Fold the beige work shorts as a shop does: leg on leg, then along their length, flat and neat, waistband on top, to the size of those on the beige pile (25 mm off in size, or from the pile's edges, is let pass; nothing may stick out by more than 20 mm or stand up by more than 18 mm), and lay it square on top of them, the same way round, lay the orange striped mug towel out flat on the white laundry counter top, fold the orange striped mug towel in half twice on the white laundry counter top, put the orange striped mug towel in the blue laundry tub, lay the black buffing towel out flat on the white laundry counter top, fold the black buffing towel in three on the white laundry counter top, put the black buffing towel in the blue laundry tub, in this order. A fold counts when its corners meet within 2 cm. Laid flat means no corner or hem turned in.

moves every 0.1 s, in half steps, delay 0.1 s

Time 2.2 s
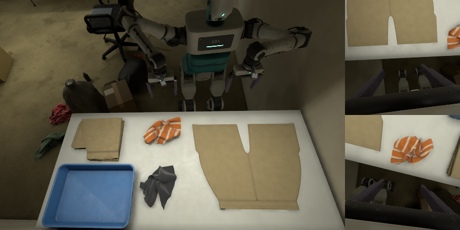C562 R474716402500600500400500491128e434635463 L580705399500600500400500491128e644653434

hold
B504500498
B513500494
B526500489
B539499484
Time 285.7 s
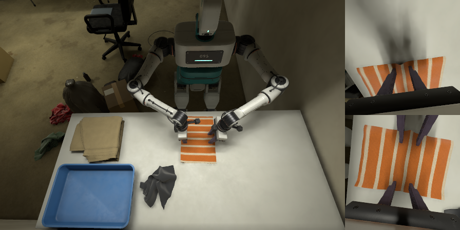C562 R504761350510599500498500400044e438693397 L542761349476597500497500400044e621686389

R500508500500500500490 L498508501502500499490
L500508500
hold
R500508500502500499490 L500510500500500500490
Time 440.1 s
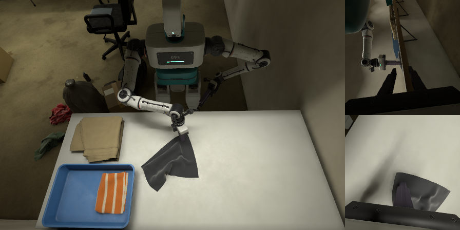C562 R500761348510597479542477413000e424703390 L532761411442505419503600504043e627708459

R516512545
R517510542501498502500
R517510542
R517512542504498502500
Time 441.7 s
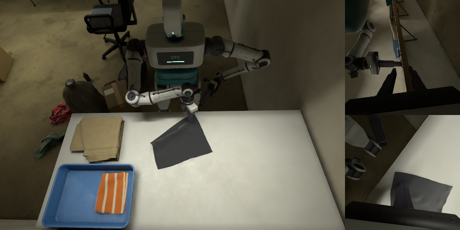C562 R515761381510597479546477415000e434707391 L532761411442505419503600504043e627708459

R515510544
R516510541502498503500
R514510535
R509510526503498500500
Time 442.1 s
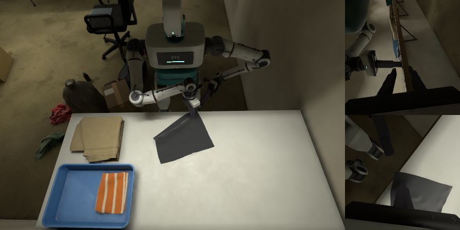C562 R518761390509597479548477415000e439708391 L532761411442505419503600504043e627708459

R504510515
R500510507
hold
hold
R501490504 L519492496503502498500
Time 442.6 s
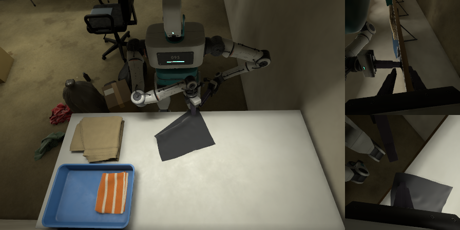C562 R520761393510597479548477415000e441709391 L532761411442505419503600504043e627708459

R500472503 L538482491506506495495
R499454498e504460489 L556472485510510493500
R493448498501498502500e499446486 L569466479513510490490
R480452490e485446486 L572464473515508486500
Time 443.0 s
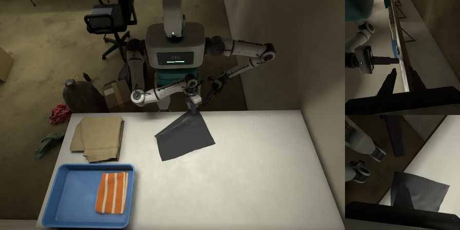C562 R519756393509598480548478415000e441704390 L539758409439511422507599509043e630694461

R464460479502500503500e465444486 L570466470516508485496
R449464468502498503500e451458492 L566468468520506483500
R437468462502498503500e439474495 L564470465521502482496
R428474457 L558472461521502482500
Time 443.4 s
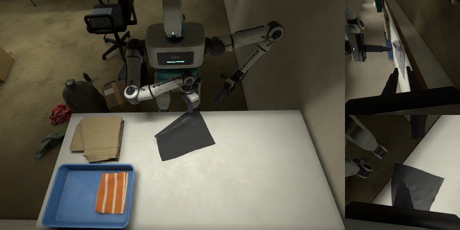C562 R512746389508598481550480416000e434693388 L555750403436529429519596521029e628664470

R425476453502498503500 L550476460522502483497
R423480450502498503500 L542480456522496483500
R424488452502498503500 L534484452521492484497
R428494454502498503500 L530486447521490484500
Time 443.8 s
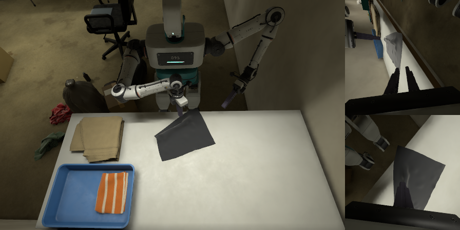C562 R495740379506598483551482416000e418691389 L566745394442549436533587537022e620646472

R431498454502498503500 L530488443522490483497
R431506451505498504500 L527488440521488484500
R429512445505498504500 L526488438521488484497
R429518445505498504500 L522490439521488484500
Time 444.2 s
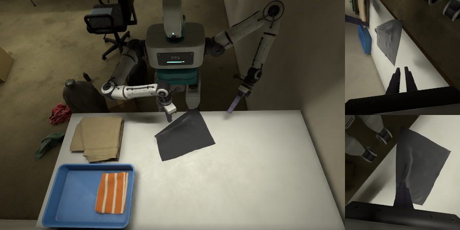C562 R479740368505599486553486416000e405691392 L573742381453567442540575553016e613635462

R432524449505498504500 L515494444521488484500e440452423
R448524461502496503500 L511496454518490487500e449468438
R465522474502496503500 L508498467514492489500e464482459
R473522480502498503500 L505500474513492490497e485496476
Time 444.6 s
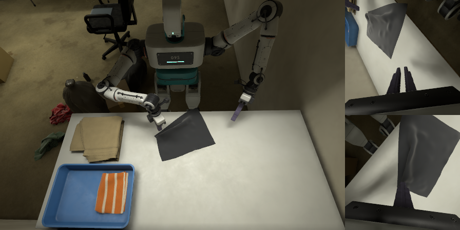C562 R465745358503599490555490417000e397692396 L576741369467580450543560568013e599624445

R482528486 L502500473511488494500e496502485
R492536493501500502500 L497500472510484497500e500506483
R496538498 L492502473512482499500e498506481
R499534498 L485502474512482499500e499508478
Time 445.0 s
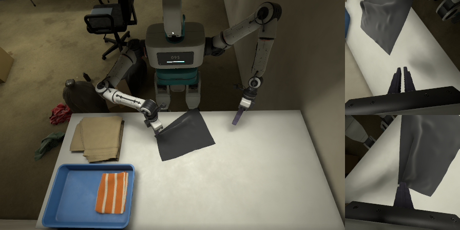C562 R461751355502600492556493418000e396694397 L576741363475586456540551576010e596624440

R500532500 L478502477510484500500e499510478
R500526500 L474500475510482500503e499510476
R500514500 L462504473513478500503e498514467
L454504469514476499503e496518458
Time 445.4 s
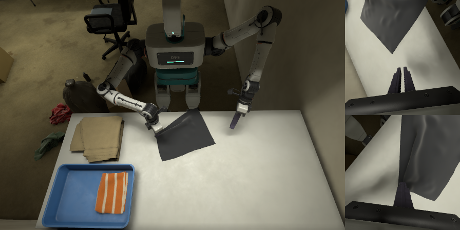C562 R461758355501600492556493418000e396698398 L571741358481590461530544585010e596626435

L446504468514474499503e494524452
L440504470513474498494e492530449
L437506472514474499500e491536444
L438506474516474501487e494544442
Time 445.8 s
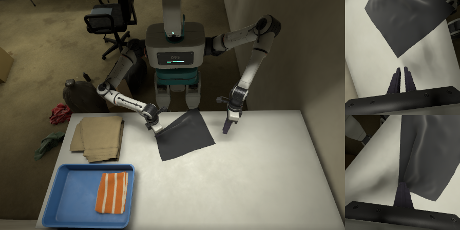C562 R461759355501600492556493418000e395698398 L559742351489594468514533593013e594631424

L442508479514474499500e497550442
L447508482514476499500e497556445
L455508486516476501500e496558451
L464512489516476501500e496560455
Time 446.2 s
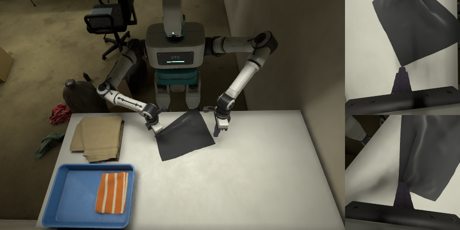C562 R461758355501600492556493418000e395698398 L547744346496597478496522597000e592642411

L478520494513478500500e498556464
L490528497510480500500e500550473
L497540500507486500500e502546479
R500500500 L497548500503492500500e502538483
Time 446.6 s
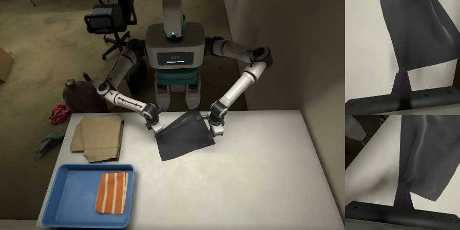C562 R461759355501600492556493418000e395698398 L541748345499599488479511597000e591654403

L498534501
L500510500
hold
hold
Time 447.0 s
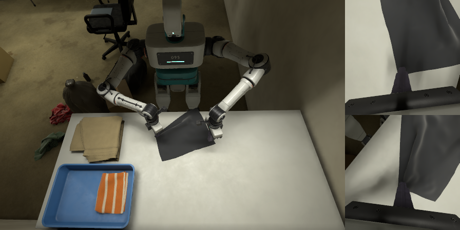C562 R461759355501600492556493418000e395698398 L541755345499599489475510596000e592659400

R500502500
R498510504507500502500
R498518507512500503500
R496522508515500504500
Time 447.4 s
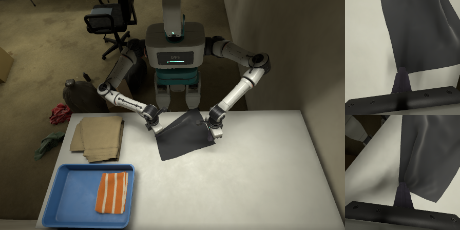C562 R461759355501600494556495418000e396698398 L541754345499599489475510596000e592659400

R496518508512500503500
R496510505507500502500
R496508505
hold
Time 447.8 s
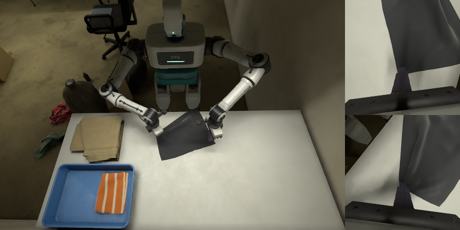C562 R460761356499600502556502417000e399699396 L541754345499599489475510596000e592659400

R498506504
hold
R498508504
R493508508503502500500
R490506513503504500500
R484506522501508502500
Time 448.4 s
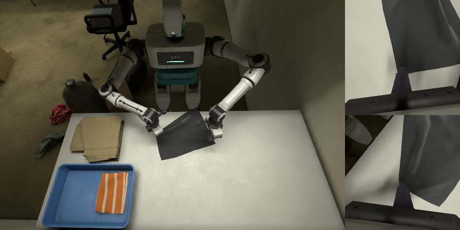C562 R460761357499600502556502417000e398699397 L541754345499599489475510596000e592659400

R480508527501510502500
R482508529501512502500
R480506530501512502500
R480506530501512502500
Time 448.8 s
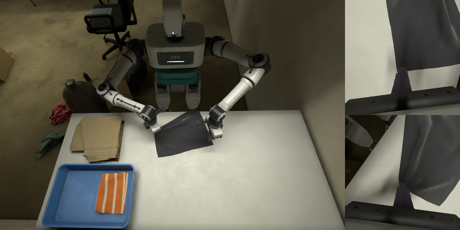C562 R457761361499600502550502413000e394699399 L541754345499599489475510596000e592659400

R481508532503512500500
R483508530504512502500
R484508532502512503500
R484508532501512502500
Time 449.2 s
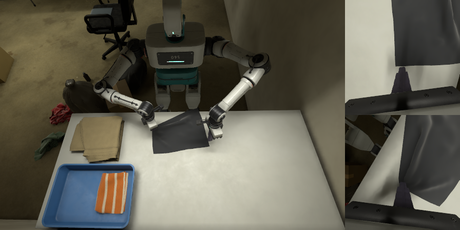C562 R453761367499600502542502409000e389700403 L541754345499599489475510596000e592659400

R482508533503510500500
R482508533503510500500
R485506534502512503500
R489506528502510503500
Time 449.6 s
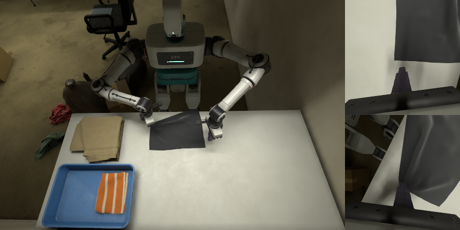C562 R450761374500600502535502406000e384700406 L541754345499599489475510596000e592659400

R492506519503506500500
R494506512503504500500
hold
hold
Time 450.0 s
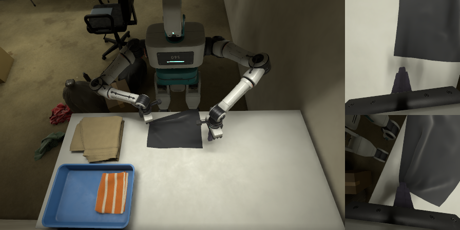C562 R449761378499600502530502405000e382701408 L541754345499599489475510596000e592659400

hold
R500496503 L496500498500502500500
R498488504 L493500498
R500488500
R500494500 L498500501
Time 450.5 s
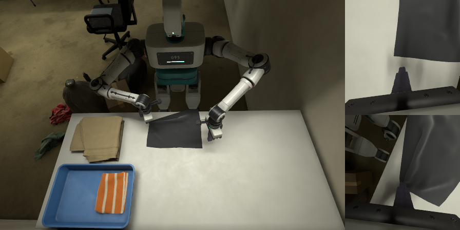C562 R449760378499600503529504404000e382700408 L540754344499599489476510597000e591659400

hold
hold
R500496500 L501490502
R500490500 L504478502e510498507
